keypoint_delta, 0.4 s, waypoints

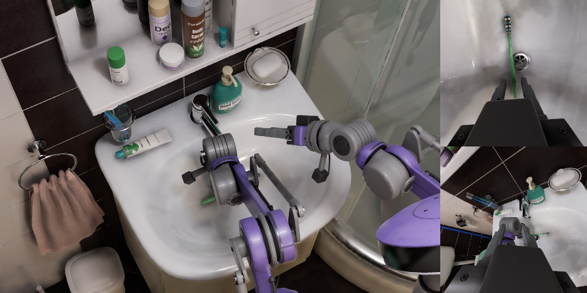R 130 1399 780, -63 64 43, 77 55 32, 36. L 27 1753 793, 0 100 0, 48 0 -88, 32. Camera 2480, 2 88 47, 100 -2 0

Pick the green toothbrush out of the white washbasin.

R501500501499500499499500499 L500518501500500500499501499
